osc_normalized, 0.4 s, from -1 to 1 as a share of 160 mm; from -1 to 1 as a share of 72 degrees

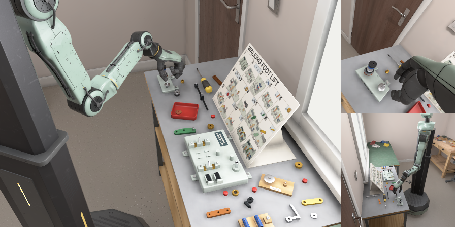R 608 -147 92, 2 -2 -100, 78 -63 3, 34, tips 19 30 148, 31 82 150, 8 83 150, -13 49 80. Base. Camera -578 -664 965, 70 31 -65, 37 -93 -5

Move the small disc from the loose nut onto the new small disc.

[-0.105, -0.183, -0.186, 0.000, 0.000, 0.000, 0.41, 0.000, 0.000, 0.000, 0.000, 0.000, 0.000, 0.000, 0.000, 0.000, 0.000, 0.000, 0.000, 0.000, 0.000, 0.000]
